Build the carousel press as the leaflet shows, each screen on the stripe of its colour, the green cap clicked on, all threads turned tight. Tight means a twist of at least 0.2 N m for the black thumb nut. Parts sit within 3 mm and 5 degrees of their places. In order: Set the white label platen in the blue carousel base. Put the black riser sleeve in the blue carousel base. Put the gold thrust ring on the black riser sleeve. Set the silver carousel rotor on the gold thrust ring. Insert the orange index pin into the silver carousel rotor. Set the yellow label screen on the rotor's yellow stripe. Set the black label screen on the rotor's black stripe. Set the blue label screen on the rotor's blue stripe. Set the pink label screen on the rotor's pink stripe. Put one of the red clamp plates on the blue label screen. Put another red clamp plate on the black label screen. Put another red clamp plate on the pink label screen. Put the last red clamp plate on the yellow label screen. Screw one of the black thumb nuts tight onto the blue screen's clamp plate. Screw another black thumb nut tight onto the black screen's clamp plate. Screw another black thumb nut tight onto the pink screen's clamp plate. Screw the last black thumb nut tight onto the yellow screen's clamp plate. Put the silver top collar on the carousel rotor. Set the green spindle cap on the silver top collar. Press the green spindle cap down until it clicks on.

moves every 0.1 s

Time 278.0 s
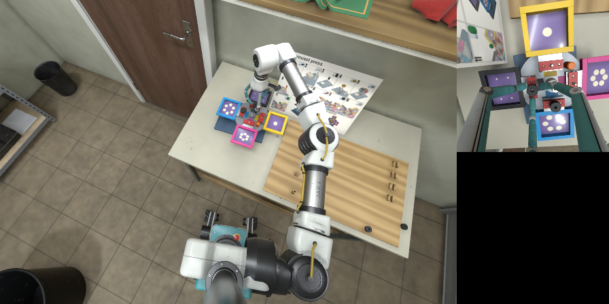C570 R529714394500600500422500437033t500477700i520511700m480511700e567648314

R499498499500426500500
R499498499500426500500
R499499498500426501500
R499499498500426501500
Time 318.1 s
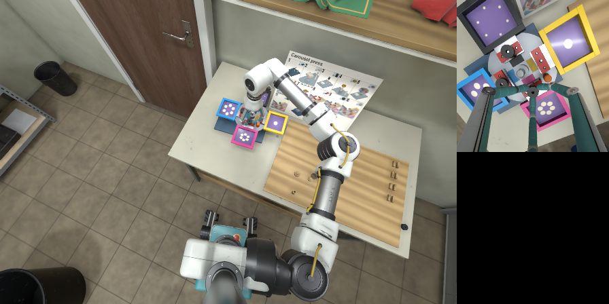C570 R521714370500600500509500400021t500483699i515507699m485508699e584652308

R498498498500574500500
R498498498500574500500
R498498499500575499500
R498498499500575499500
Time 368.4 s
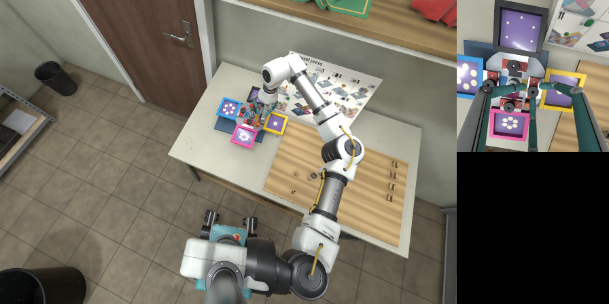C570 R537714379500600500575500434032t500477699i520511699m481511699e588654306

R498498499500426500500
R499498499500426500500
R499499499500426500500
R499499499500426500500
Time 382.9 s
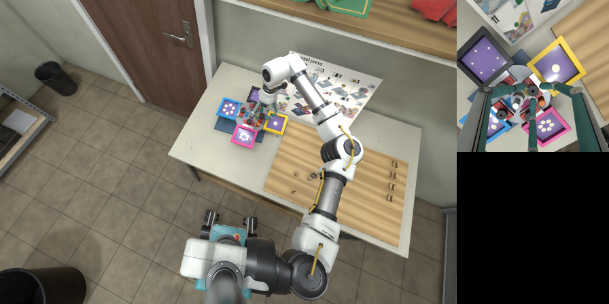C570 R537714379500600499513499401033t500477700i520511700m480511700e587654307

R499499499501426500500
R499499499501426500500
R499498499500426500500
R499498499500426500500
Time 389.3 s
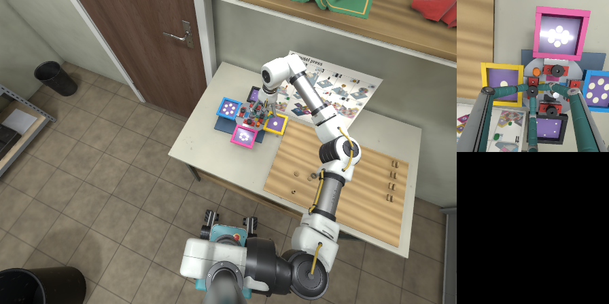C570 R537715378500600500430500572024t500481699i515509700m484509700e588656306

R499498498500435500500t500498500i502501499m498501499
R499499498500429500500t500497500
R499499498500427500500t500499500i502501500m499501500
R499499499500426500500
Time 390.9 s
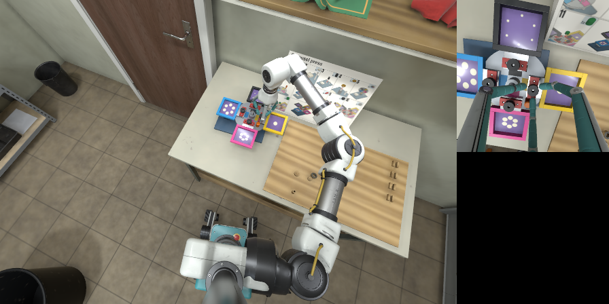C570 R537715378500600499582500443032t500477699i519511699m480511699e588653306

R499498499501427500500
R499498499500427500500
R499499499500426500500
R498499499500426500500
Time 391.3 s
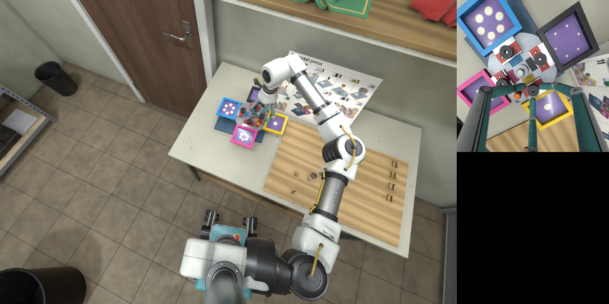C570 R537714378500600500599500512032t500477699i519511699m480511699e588653306

R499499499500426500500
R499498499500426500500
R499498499500426500500
R499499499500426500500
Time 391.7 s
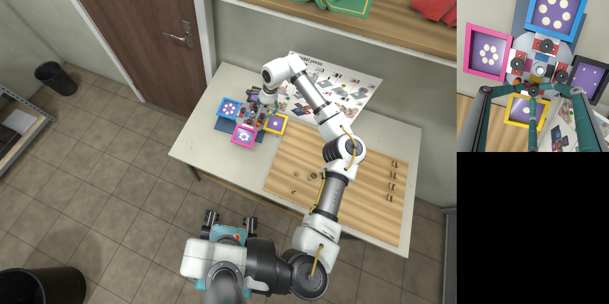C570 R537714378500600500548500588032t500477699i519511699m480511699e588652306

R499500499500426500500
R499501499500430500500
R498501499500450500500
R498500499500472500500
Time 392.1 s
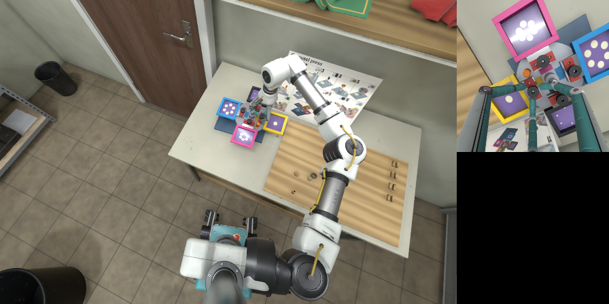C570 R537715378500600500473500596032t500477699i519511699m480511699e589652306

hold
R499499499
hold
hold
Rt500504500i497498500m504498500
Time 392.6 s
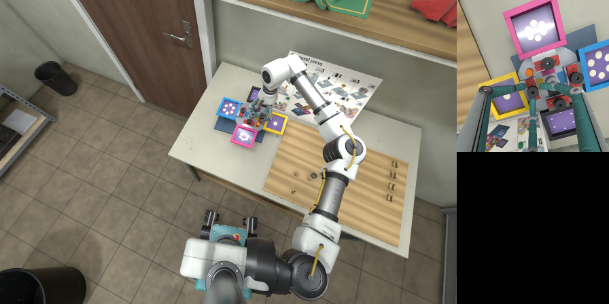C570 R537715378500600500464500593032t500477699i519511699m480511699e589652306

hold
Rt500504500i497498500m504498500
Rt500504500i497498500m500501500
Rt500503499i496497499m506497498
Rt500508497i490494496m512493496
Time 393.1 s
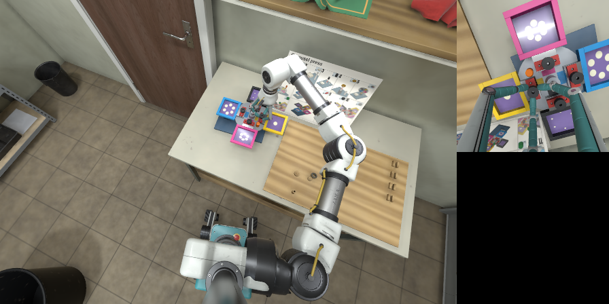C570 R537715378500600500464500593023t500483699i515509699m484509699e589652306

Rt500511496i486492495m516490494
Rt500511496i485492494m516491494
R498498499500504500500
R498498499500512500500m516491494
R499498499500527500500m517490494
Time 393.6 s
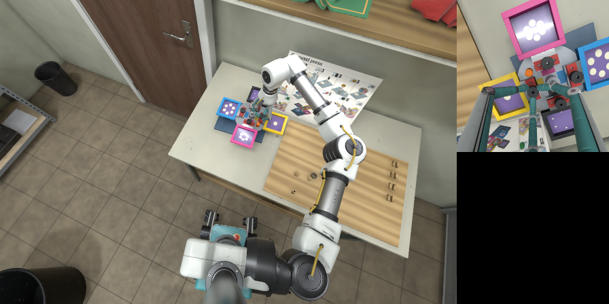C570 R537715378500600500468500595021t500484698i514508698m485509699e588652306

R499498499500545500500t500511496i485492494
R499498499500560500500i483493494m517488493
R499498499500569500500t500511496i482494494
R499498499500572500500m516487493
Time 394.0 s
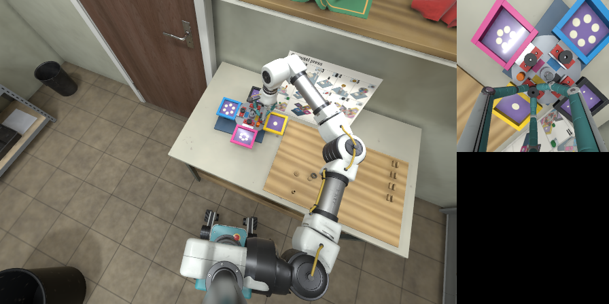C570 R537715378500600500516500599020t500484698i515507698m486510699e588653306

R499498499500573500500t500510497i484496495m514488494
R499498499500573500500
R499498498500573499500
R499498498500573499500
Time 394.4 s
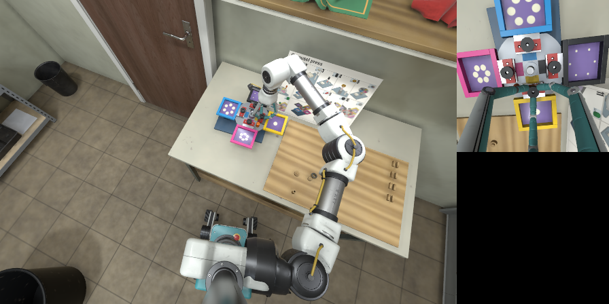C570 R537715378500600500583500555021t500484698i515507698m486509699e588653306

R499498498500573500500t500511497i482495494m515487494
R499498499500573500500t500513496i479494492m517486492
R499498498500573500500t500515495i477493491m519484491
R499498498500573500500t500516495i476492491m520484491
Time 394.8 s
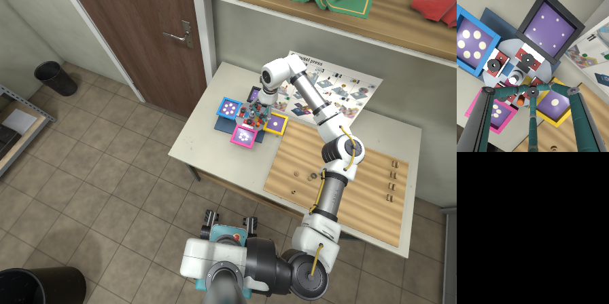C570 R537715378500600500594500466020t500484698i514507698m486509699e588654306

R499498498500573500500m521484490
R499498498500573500500i476493491
R498498498500573500500
R498498498500573499500
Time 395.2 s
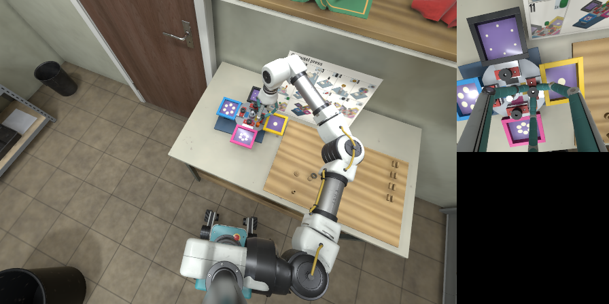C570 R537715378500600500538500408020t500484698i515506698m486509699e588654306

R498498498500573499500i475495491m519483491
R498498498500565500500
R498497498500550500500i473498491m517481491
R499498499500494500500i472500491m515479491
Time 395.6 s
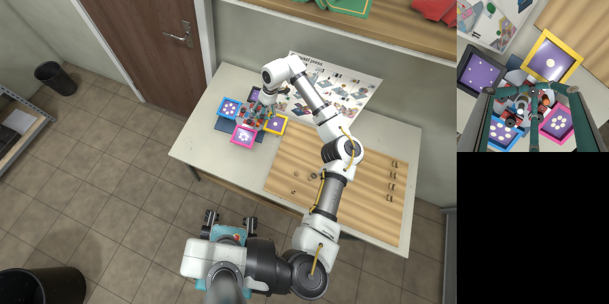C570 R537715378500600500466500406019t500484698i516503698m489511698e588655306

Ri471502491m514477491
hold
Ri474499491m518480490
hold
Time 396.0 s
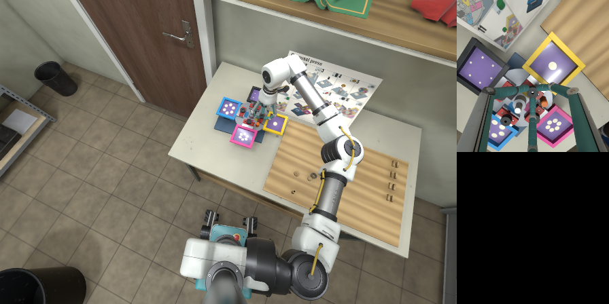C570 R537715378500600500484500401019t500484698i513507698m484508699e588655306

R497499499500500500500
R497499499500506500500m521481490
R497499499500513500500
R497499499500519500500
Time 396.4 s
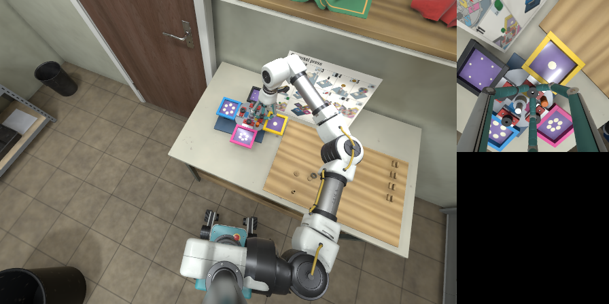C570 R537715378500600500479500402019t500484698i513507698m485509699e588655306

R497499499500522500500
R497498499500523500500i473500491m519478490
R498498499501523500500
R498498499501519500500t500515495i472503491m517477490
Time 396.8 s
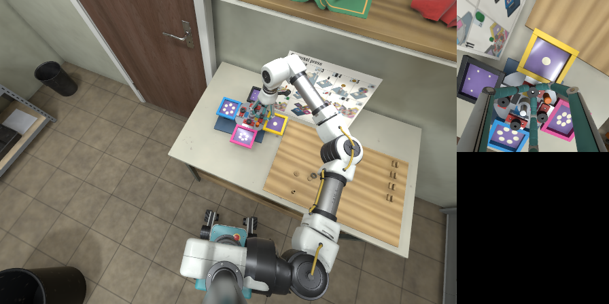C570 R537715378500600500455500411019t500484698i515505698m486510699e587655306

R498499499500514500500
R497499499500511500500t501514495m516476490
R497499499500509500500
R499499499500500500500
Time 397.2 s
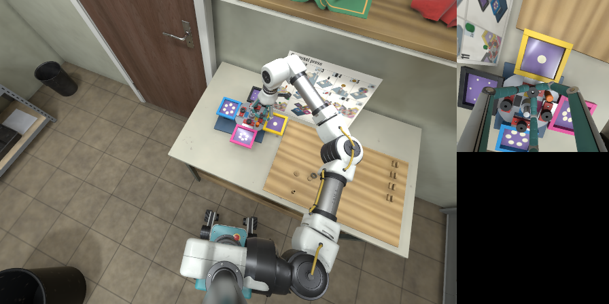C570 R537715378500600500443500418019t500484698i515505698m487510699e588655306

Rm515475490
hold
hold
Rt501514495i473503491m515474489
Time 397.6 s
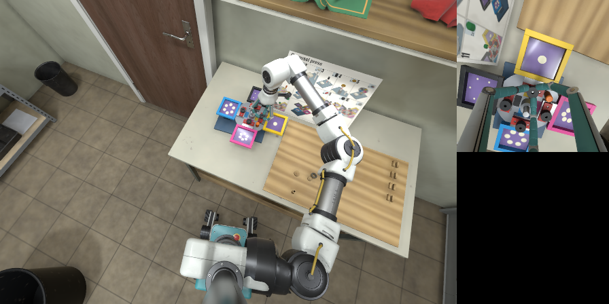C570 R537715378500600500445500416019t500484698i514505698m486510699e588655306

Ri475500492m517477490
R498498500500496500500t500507498i489499497m508490496
R497498501500489500500t500499500i500501500m500500501
R497498501500482500500i500501500m499500500
R498497501500479500500t500499500i500502500m498500500
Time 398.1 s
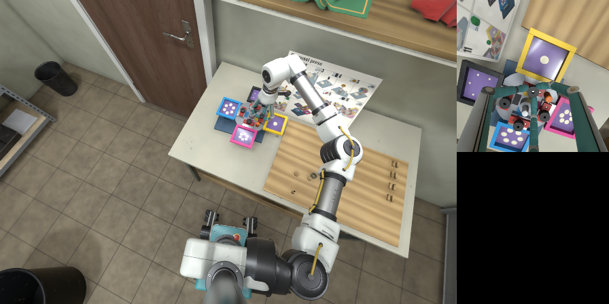C570 R537715379500600499454499411023t500483698i517505699m486511699e587655307

R498497500500480500500t500498500i500501500m497500500
R499496500501484500500t500497500i501501500m497501500
R499497499501489499500i500500499
Rt500499500i500500499
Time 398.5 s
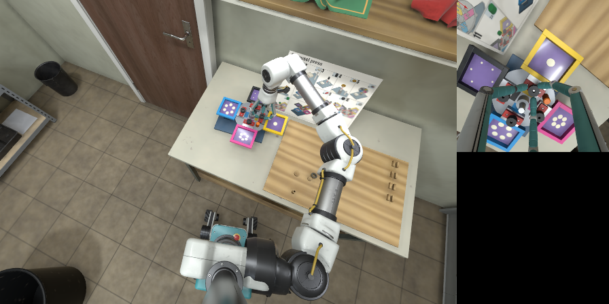C570 R536715379500600500473500404028t500480698i519507699m482512699e587654307

R499498499500497500500t500501500i499500499
R499499499
hold
hold
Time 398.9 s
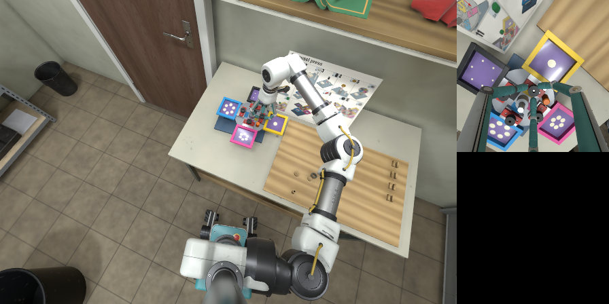C570 R537715379500600500476500403028t500481698i519508698m482512699e587654307

hold
R499497499
R500491498t500494501i504504501m496502500
R502483495t500493501i505505501m495502500
R513476482500501499500
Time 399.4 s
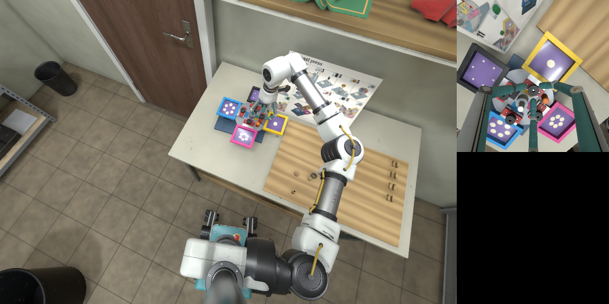C570 R537713379500600500475500403034t500477699i520510699m480513699e588653306

R525474467500502499500t500497500i502503500m498500500
R539484451500505500500m499500500
R548498441500509500500i500501500
R554511435499515500500
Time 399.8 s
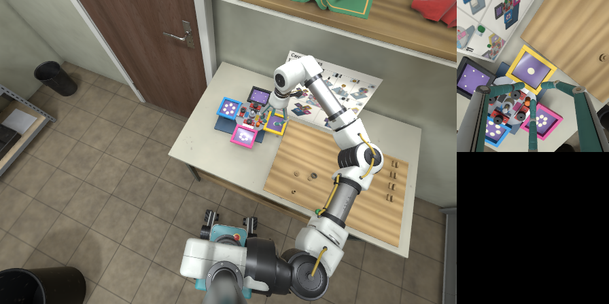C570 R548707366500600501471501404041t500473699i523514699m477514699e603653297

R555515433499518500500
R554517432499521500500
R554517433499522500500
R553518433499522500500
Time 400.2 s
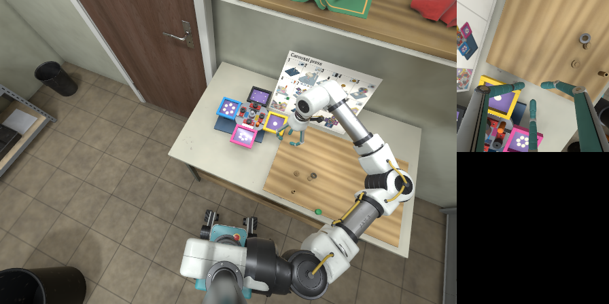C570 R566713344500600501450501413042t500473699i523514699m477514699e622657277

R554517434499522500500
R554518433499520499500
R553519434499518499500
R549522439500514500500
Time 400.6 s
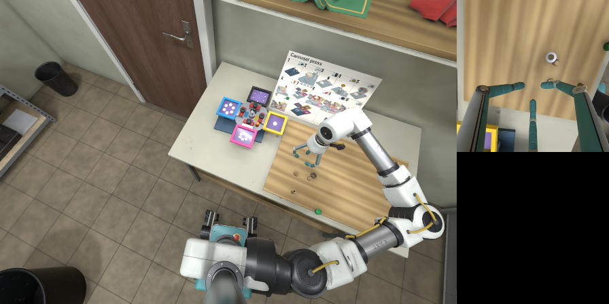C569 R582719326501600501433501426042t500473699i523514699m477514699e635659251

R543525446500509500500
R530525461
R518522476
R507514490
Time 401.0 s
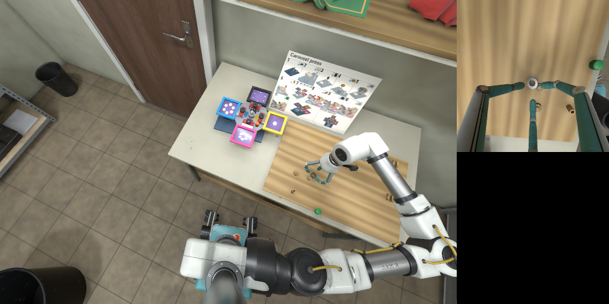C569 R596727310500600501426501433042t500473699i523514699m477514699e639658231

R502507496
hold
hold
hold
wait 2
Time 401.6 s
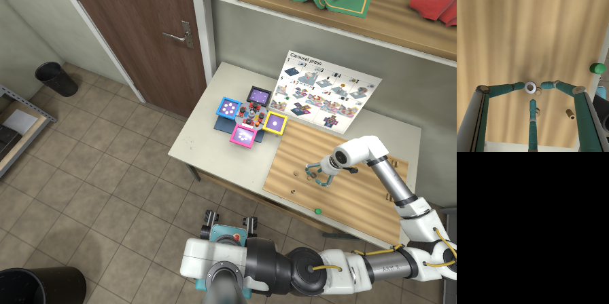C569 R597730308501600501426501433042t500473699i523514699m477514699e639658230

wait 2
R499499500
R500500501499498500500
R500501502499496500500
R500502502499495500500
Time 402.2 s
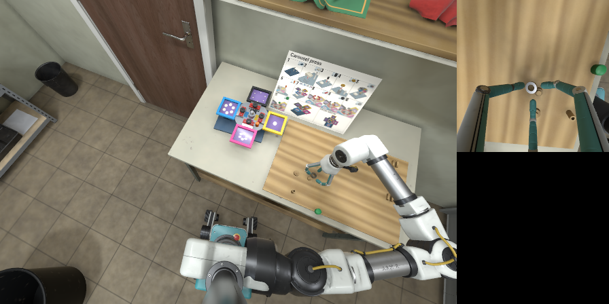C569 R597730309501600500428500431042t500473699i523514699m477514699e639658231

R500503502500496500500
R500504500
R500505500
R499505499
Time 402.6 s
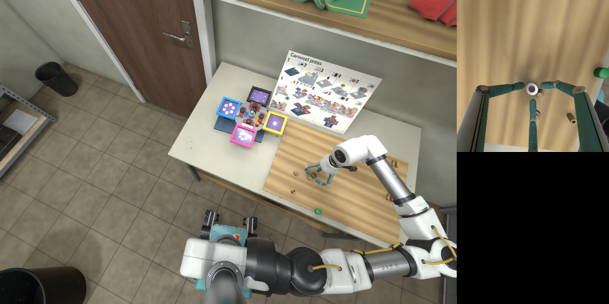C569 R598732309500600500429500429042t500473699i523514699m477514699e639659231

R499505499
R499506499
R499506499
R499506499
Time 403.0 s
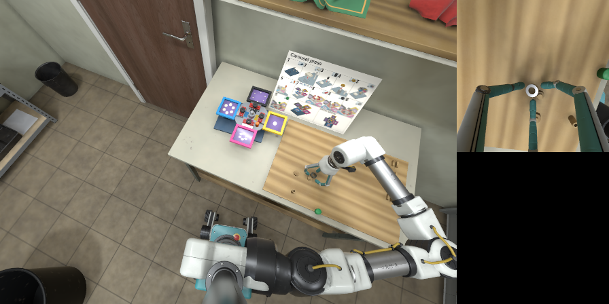C569 R598734309500600500429500429042t500473699i523514699m477514699e639659231

R499506500
R499506500
R499506500
R499506499
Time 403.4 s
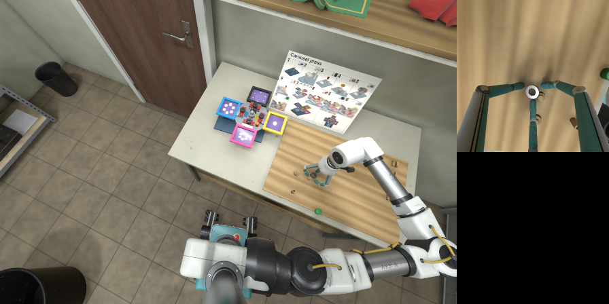C569 R598736309500600500429500429041t500473699i524513699m477514699e639660231

R499498499i500500501m499500501
Rt500500501
Rm499500501
Rm499500501
hold
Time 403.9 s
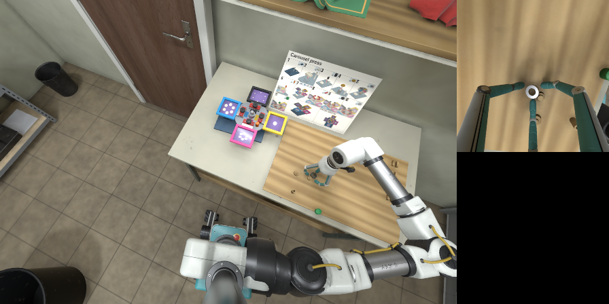C569 R598736309500600500429500429041t500472700i523513700m477514699e639660231

hold
R498499501t500502500i499499500m501500500
R498499503t500509497i490494497m510494497
R497499505t500516495i481489494m519489494
R497499506t500517494i478488492m521487492
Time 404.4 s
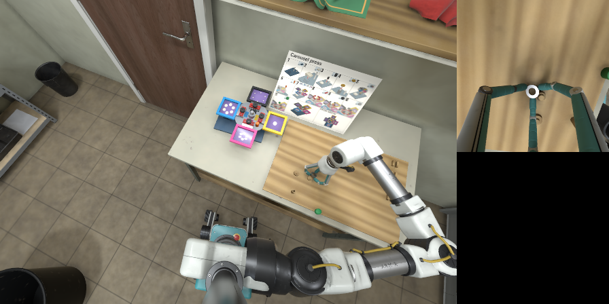C569 R598736310500600500429500429025t500480698i516509698m484509698e639660232

Rt500509499i489494497m511494497
Rt500499502i501500501m499500501
Rt500494503i505502502m495503502
Ri504502501
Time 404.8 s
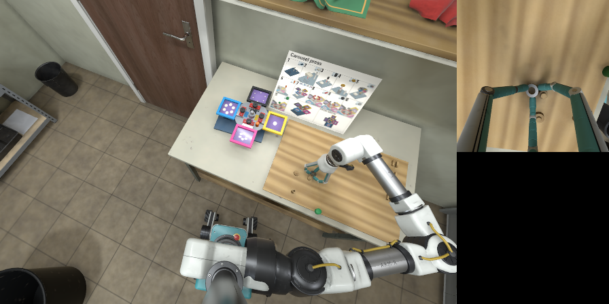C569 R597735311501600500429500429024t500482698i516510699m484509698e639660233

hold
hold
Rt500499500
Ri501500500m498501500
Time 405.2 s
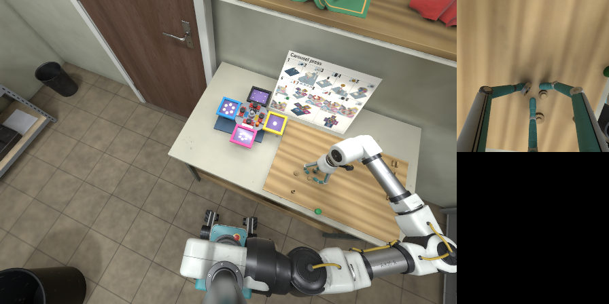C569 R597736311500600500429500429032t500477700i520511699m481511699e639660233

hold
hold
Rm499501501
Rt500504500i496498500m503499500
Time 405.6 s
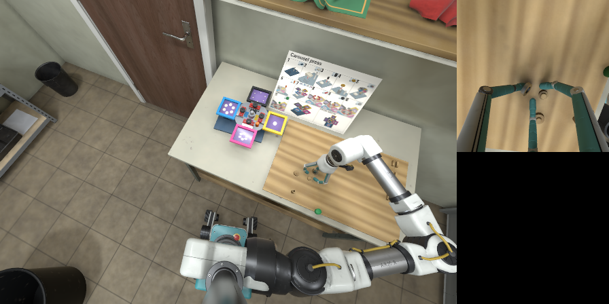C569 R597736311500600500429500429034t500477700i520511699m479512699e639660233

R499500500t500505500m504498500
Rt500505500i496498500m504498500
Rt500505500i496498500m504498500
Ri496498500m504498500
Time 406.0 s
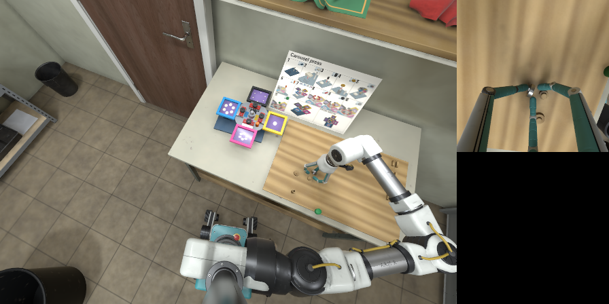C569 R597736311500600500429500429025t500482699i516509699m483510699e639660233

Rt500503500m504497500
Rm501499500
Rt500506498i493496498m506496498
Rt500510497i489493496m511494496
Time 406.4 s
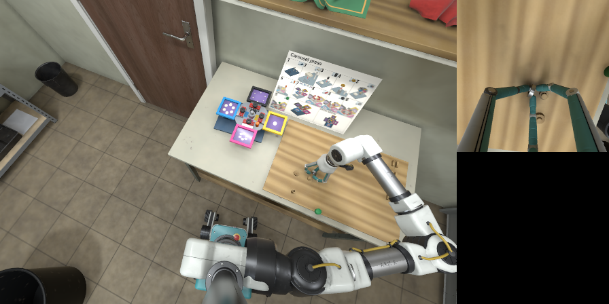C569 R597736311500600500429500429015t500487699i511507699m487507699e639660233

R499500499i491495497m509495497
Rt500501500i503500501m497501501
Rt500500501i506501502m492502503
Rt500499500
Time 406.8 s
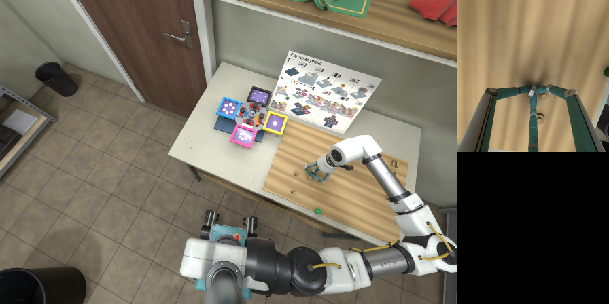C569 R597736311501600500429500429008t500489698i508506698m491507698e639660233

hold
hold
Ri501500500m498501500
Rt500501500i500499500m499500500
Rt500502500i499499500m500499500
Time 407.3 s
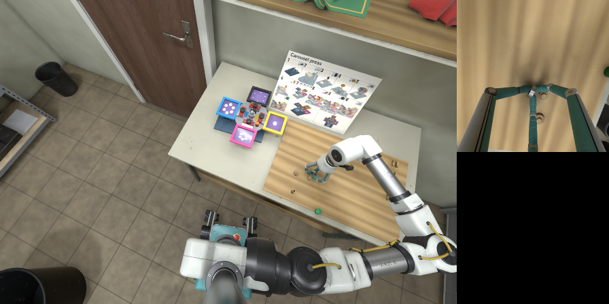C569 R597736311500600500429500429012t500488699i510506699m488507698e639660233

Rt500503499i497498499m502498499
Ri498498499
Rt500502500i499499500m501499500
Rt500501500
Rt500500501i501500500m499500500
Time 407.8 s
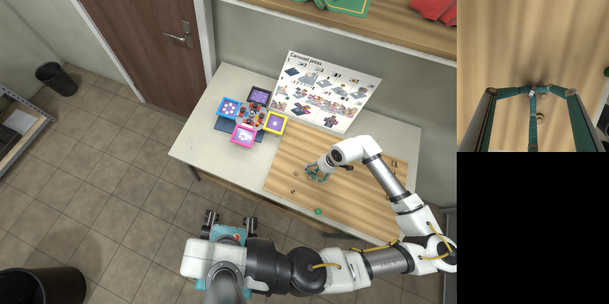C569 R597736311501600500429500429011t500488699i509506699m489507698e639660233

Rt500499500
Rt500498500i502501500m498501500
Rt500497500i502501500m498501500
Rt500496500i503502500m497502500
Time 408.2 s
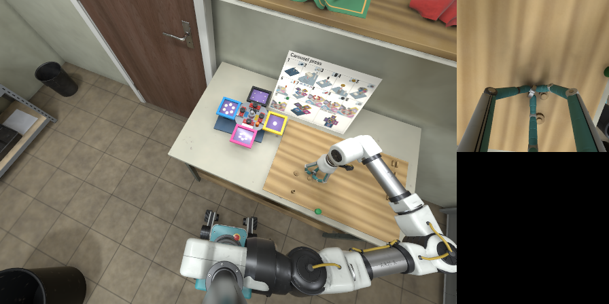C569 R597736311501600500429500429013t500487698i510507698m488507698e639660233

Rt500490501i509505501m491505501
Rt500487501i512507501m488506501
Rt500487501i513506501m488506501
Rt500491501i510505501m491505501
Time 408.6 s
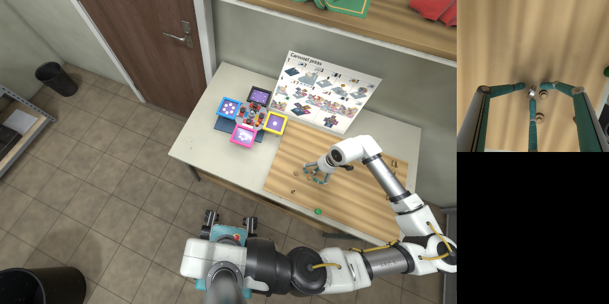C569 R597736311500600500429500429041t500473699i523513699m476513699e639660233

Ri505502501m495503501
Rt500502500i498499500m502499500
Rt500512497i486492496m514492497
Rt500522494i474485491m526485492
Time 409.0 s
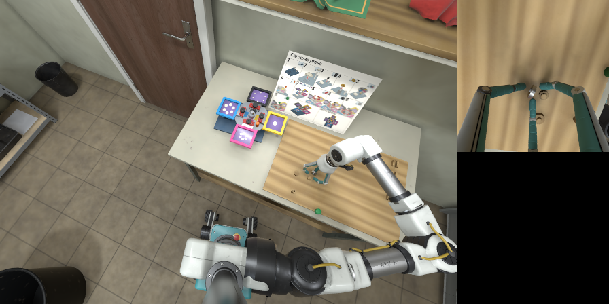C569 R597736311500600500429500429035t500476699i520512698m479512698e639660233

Rt500523492i471483489m529484489
Rt500490503i511507504m490506504
Rt500482506i518510507m483510506
Rt500479507
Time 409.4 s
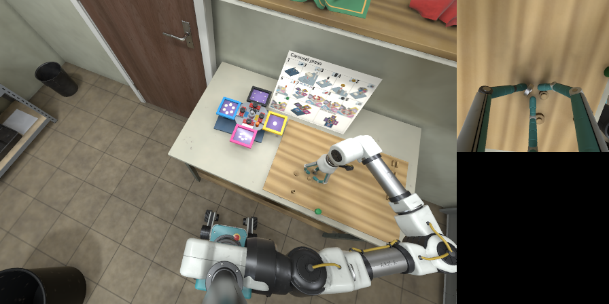C569 R597736311501600500429500429026t500478698i516509698m484509698e639660233

Rt500493502
Rt500497501i501501501m499501501
Rt500506500i495498500m505497500
Rt500507500m505497500
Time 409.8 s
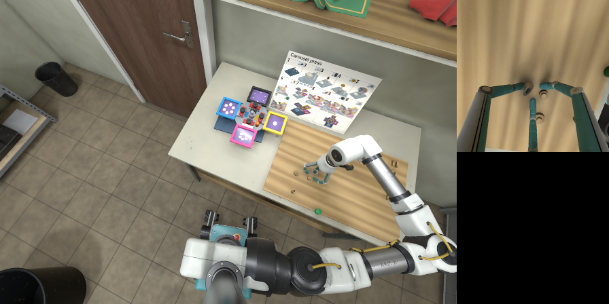C569 R598736312501600500429500429032t500476700i519511700m481511699e639660233

Rt500506498i494496498m505497498
Rt500510497i489493497m510494497
Rt500510497i488493496m511493496
hold
